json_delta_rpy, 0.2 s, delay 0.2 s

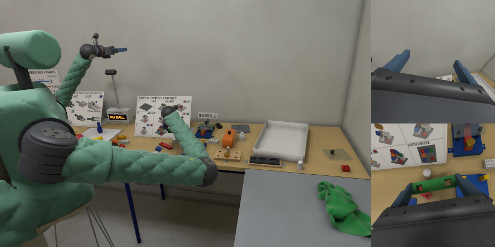R 738 348 132, 40 52 -75, 79 -61 0, 103. L 548 633 628, 93 37 -7, 37 -93 -2, 110. Base. Camera 133 -950 767, 43 82 -39, 87 -49 -9

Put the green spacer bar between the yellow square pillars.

{"right": {"position": {"x": 36.7, "y": -23.8, "z": -0.6}, "rotation": {"roll": 0.1, "pitch": -0.2, "yaw": -3.4}, "grip": 0.84}}
